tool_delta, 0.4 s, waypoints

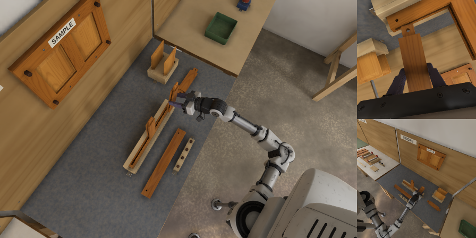R 66 933 483, -84 40 37, -46 -17 -87, 50. Base. Camera 1143, 9 92 37, 100 -9 0

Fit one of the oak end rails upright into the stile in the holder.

R503489504502497496490 B500500500
